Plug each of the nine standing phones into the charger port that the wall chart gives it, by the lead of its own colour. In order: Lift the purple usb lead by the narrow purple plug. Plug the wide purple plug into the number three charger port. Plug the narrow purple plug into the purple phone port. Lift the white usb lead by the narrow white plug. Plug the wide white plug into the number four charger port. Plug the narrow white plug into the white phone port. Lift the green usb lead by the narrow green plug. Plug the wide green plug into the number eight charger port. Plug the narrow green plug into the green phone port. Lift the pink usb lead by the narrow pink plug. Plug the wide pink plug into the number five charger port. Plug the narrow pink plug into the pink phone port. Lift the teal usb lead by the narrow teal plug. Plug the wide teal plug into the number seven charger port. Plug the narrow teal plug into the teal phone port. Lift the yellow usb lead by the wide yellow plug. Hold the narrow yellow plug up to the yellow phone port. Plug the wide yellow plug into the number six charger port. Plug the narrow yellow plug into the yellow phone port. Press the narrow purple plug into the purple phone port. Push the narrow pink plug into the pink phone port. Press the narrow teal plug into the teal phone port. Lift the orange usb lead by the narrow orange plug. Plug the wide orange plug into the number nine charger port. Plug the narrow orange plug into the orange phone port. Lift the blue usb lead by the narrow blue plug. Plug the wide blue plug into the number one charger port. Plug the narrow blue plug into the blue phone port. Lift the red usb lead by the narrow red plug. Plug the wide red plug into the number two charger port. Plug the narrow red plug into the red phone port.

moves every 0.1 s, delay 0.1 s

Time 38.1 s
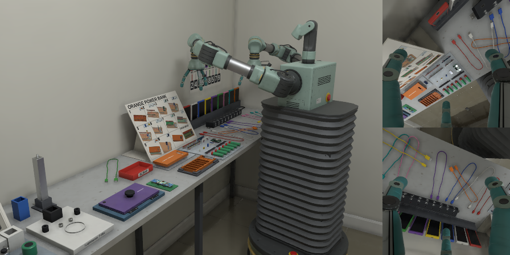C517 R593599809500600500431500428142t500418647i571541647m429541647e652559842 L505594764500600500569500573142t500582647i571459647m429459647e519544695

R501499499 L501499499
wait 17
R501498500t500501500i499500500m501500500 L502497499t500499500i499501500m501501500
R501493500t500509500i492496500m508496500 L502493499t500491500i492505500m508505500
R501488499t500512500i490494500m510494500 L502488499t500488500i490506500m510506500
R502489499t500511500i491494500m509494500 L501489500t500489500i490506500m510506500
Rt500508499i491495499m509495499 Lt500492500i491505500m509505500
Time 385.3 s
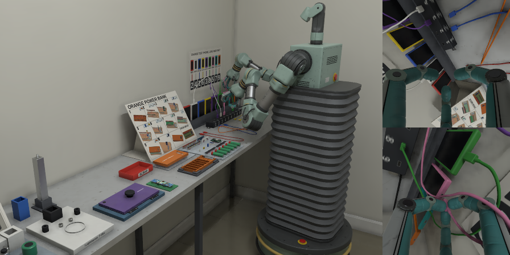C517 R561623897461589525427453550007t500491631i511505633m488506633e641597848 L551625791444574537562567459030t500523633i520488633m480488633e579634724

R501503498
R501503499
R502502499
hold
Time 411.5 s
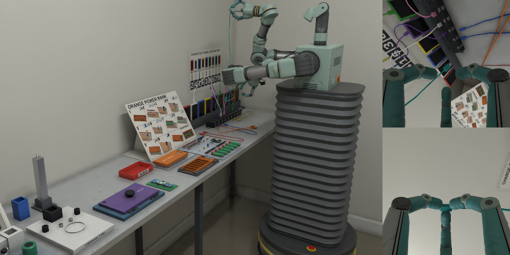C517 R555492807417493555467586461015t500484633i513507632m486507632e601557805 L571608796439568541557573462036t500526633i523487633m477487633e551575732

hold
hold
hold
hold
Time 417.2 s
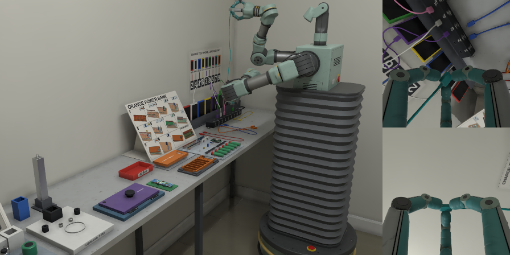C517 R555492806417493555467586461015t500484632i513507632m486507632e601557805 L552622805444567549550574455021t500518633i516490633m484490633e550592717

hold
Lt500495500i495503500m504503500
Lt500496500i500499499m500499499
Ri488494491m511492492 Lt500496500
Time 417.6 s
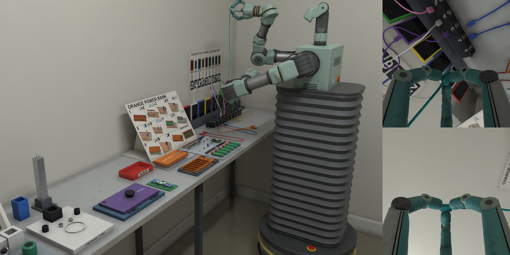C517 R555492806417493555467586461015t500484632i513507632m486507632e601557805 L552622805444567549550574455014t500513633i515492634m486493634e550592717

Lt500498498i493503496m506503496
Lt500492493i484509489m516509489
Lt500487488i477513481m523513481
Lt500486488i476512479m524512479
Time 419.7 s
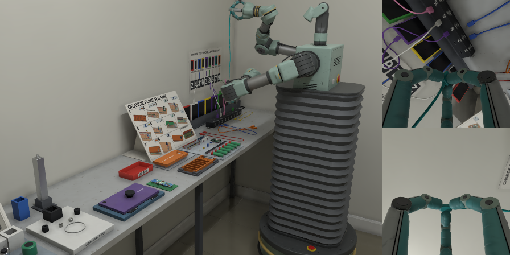C517 R555492806417493556467586462015t500484632i513507632m486507632e614537828 L552622805444567548550574455010t500510631i513494632m487494632e550592717

hold
hold
hold
hold
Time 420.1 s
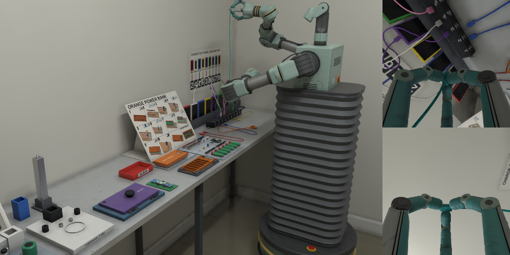C517 R555492807417493555467586461015t500484632i513507632m486507632e618533831 L553622805444567548550574455010t500510631i513494632m487494632e550592717

hold
R506503511494503501500 L492494491497507501500
R511508525487506502500 L480488481494516502500t500488491m525511478
R515518542478511504500e513508519 L464479467492526504500
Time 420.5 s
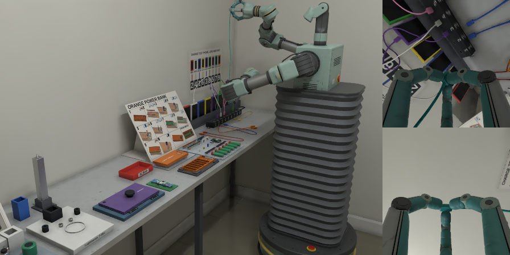C517 R557493811419496558465583457015t500484632i513507632m486507632e618535831 L550621803447568550546573449010t500510631i513494632m487494632e547590713

R517525551472515506500e531491532 L455471460491534507500e469454421
R519532555468518509500e548473539 L453462457492537511500e476450418
R521537554467519512500e555466536 L457455460492538515500
R520544549467519514500e553466528 L463449465493537519500
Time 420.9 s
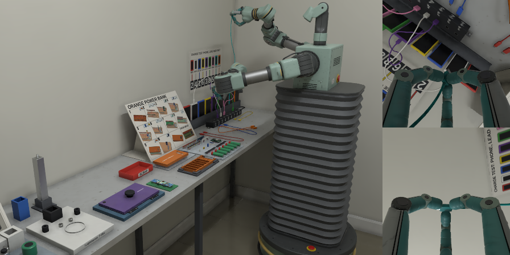C517 R562504829431511571448560440015t500484632i513507632m486507632e632528843 L534610789463569562511569429010t500510631i513494632m487495632e538574686

R518551545466520517500e547470520 L466443470493536523500
R514559540467521518500e535479513 L470436474495534528500
R512567536468521518500e522496511 L473431477497531533500
R509571530471520518500e509513511 L477427481500527537500
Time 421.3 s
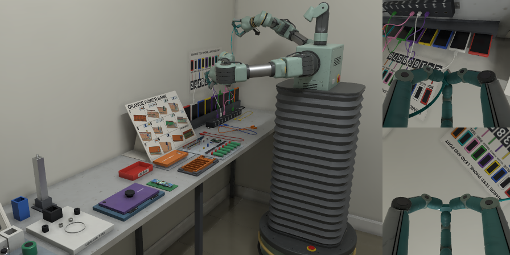C517 R568525844445527579424522439015t500484632i513507632m486507632e647519849 L523589780469563572461560430010t500510631i513494632m487495632e538560668

R508573524474520519500e501525512 L481425484501523539500
R507573517476519520500 L488425489501519541500
R506572511478518522500 L494426493501516542500
R503570502479516524500 L501427498499512543500
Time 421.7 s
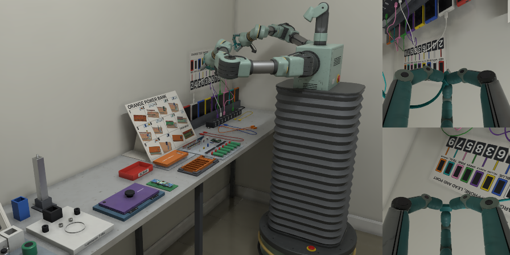C517 R570551851456539581411486458015t500484632i513507632m486507632e647527852 L517563776462545581422532446010t500510631i513494632m487495632e539553660

R500569495480514526500 L507429504498509544500
R498568487480513526500e485541503 L512431509497504545500
R497566483480511526500 L516433514497501545500t500488492i475510478m525510477
R495563479480510526500 L519436517496497545500
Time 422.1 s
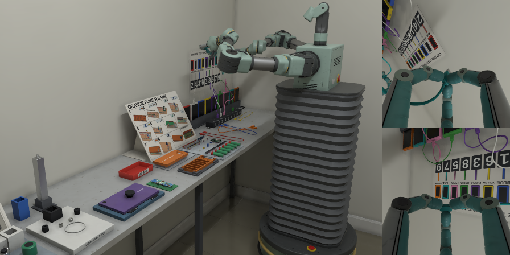C517 R569576848456544578415451480015t500484632i513507632m486507632e642540854 L519538778450523583413484453010t500510631i513494632m487495632e539546663

R494559476479510526500 L522439520495495544500
R494554473479509526500 L524444521493492544500
R494549472479509526500 L525449522491490543500
R493544469478508528500e490551492 L528454524490488542500
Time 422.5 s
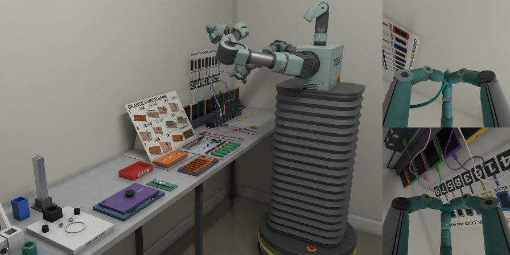C517 R566596840450548572435424504015t500484632i513507632m486507632e637555852 L526518785438499578438439450010t500510631i513494632m487494632e538537676

R491541465478508529500e492559490 L530458527488486540500
R490538460477506530500e492560485 L534462530487483539500
R488535456477505531500e493559482 L537464533486481538500
R488531452477503532500t499510493i489494492m512492492e499567478 L541468536485478536500
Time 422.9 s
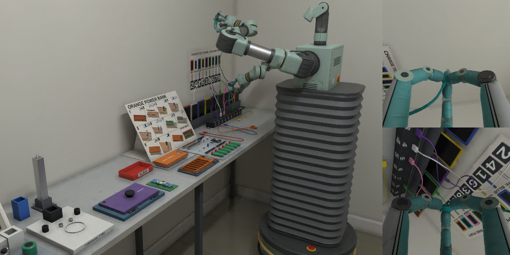C517 R561610826438546564466411531015t500484632i513507632m486507632e634575848 L537503795429478567484412454010t500510631i513494632m487494632e542525696

R487528448477501532500e504575472 L543471538484476534500
R488522452479500528500e508568472 L540477534485478529500
R490515461483499523500t499509493i490494492m511493492e508551476 L534483528488481523500
R494507474489499515500t500504497i495497497m505497497e505529485 L522489517493488515500
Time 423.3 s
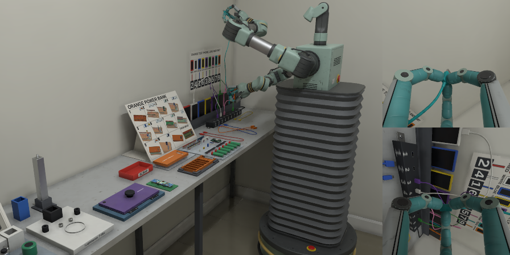C517 R556619810425538554498416555015t500484632i513507632m486507632e636599838 L550494807425461553528408472010t500510631i513494632m487494632e553516719

R497503485495499508500t500499500i500501500m499500500e503514493 L511495507496494507500t500489493i475511477m526510476
Rt500498500i501501500m498501500
Rt500497500i503502500m497502500
Rt500495500i504502500m496502500
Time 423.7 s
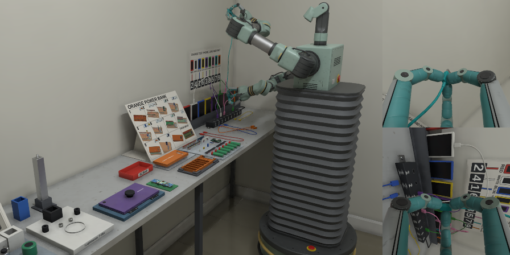C517 R555620806422535552503419558018t500482632i514508632m485508632e637603836 L553493809424458551535409477010t500510631i513494632m487494632e555515723

Rt500492500i508505500m493505500
hold
hold
L501499499
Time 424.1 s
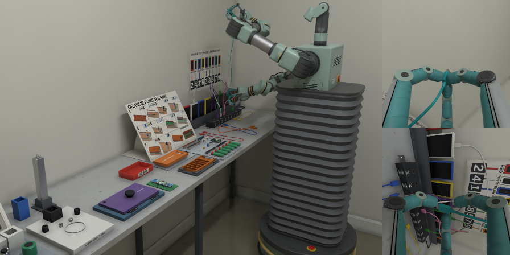C517 R555620807422534552503419558034t500475632i521512632m478512632e637603836 L553493809425458551535409477010t500510631i513494632m487494632e555515723

hold
hold
hold
hold
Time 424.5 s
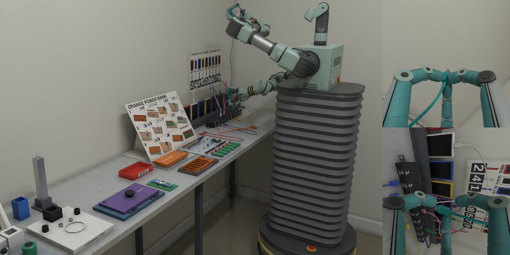C517 R555620807422535552503419558035t500474632i522513632m478513633e637603836 L552493809424458551535409477010t500510631i513494632m487494632e555515723

hold
hold
R500498499
Lt500490494m526510475
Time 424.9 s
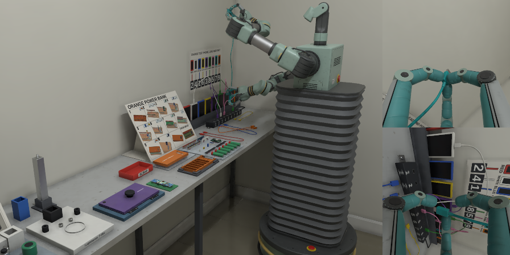C517 R555620807422535552503419558035t500474632i522513632m478513633e637603836 L552493809424458551535409477010t500510631i513494632m487494632e555515723

hold
hold
hold
hold
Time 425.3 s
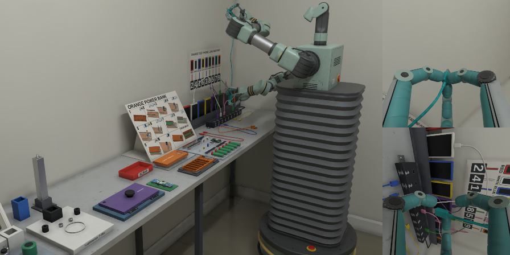C517 R555620807422535552503419558035t500474632i522513632m478513633e637603836 L552493809424458551535409477010t500510631i513494632m487494632e555515723

hold
R505498496
R511497492e506512496
R519493487501498496500e510523489
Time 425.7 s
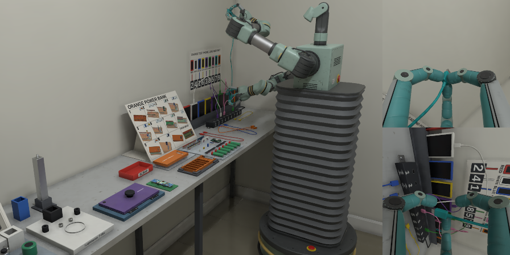C517 R556620806422535552503419558035t500474632i522513632m478513633e637604835 L552493809424458551535409477010t500510631i513494632m487494632e555515723

R525488484503496490500e510526485
R524482485506493481500e502518484
R519479487508490475500e492510482
R511481491508490477500
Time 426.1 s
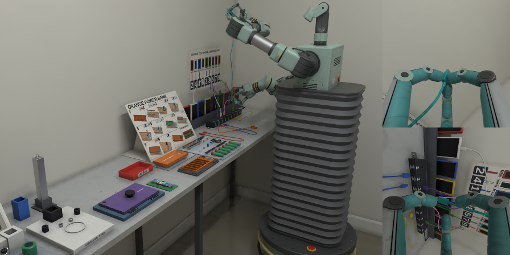C517 R564615801426546548483417553035t500474632i522513632m478513633e639612829 L553493809425458551535409477010t500510631i513494632m487494632e555515723

R506487494506492482500
R504491497504494487500 Li474510476m526510474
R504492497503495489500
R502490495502494491500e488487502
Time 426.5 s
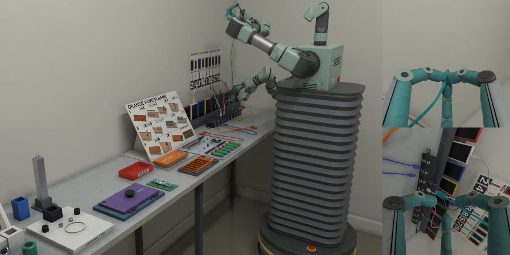C517 R566612799432558545462420546035t500474632i522513632m478513633e636615824 L552494809424458551535409477010t500510631i513494632m487494632e555515723

R503490495502494490500e478448529
R504490498503493488500e476425545
R507490501504493486500e479427537
R506492501502495489500e488454519
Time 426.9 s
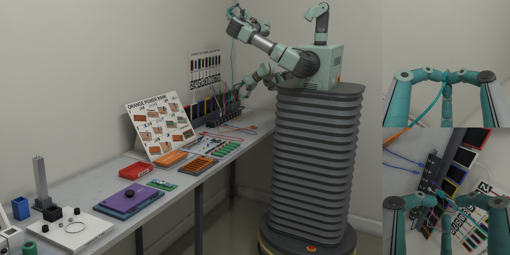C517 R566609798436565541448424539035t500474632i522513632m478513633e629595834 L552493809424458551535409477010t500510631i513494632m487494632e555515723

hold
Lt500491495
hold
hold
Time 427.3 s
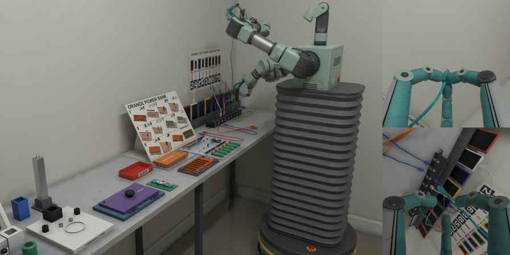C517 R567609799439568540443427538035t500474632i522513632m478513633e627589836 L553493809425458551535409477010t500510631i513494632m487494632e555515723

hold
hold
hold
R502498498
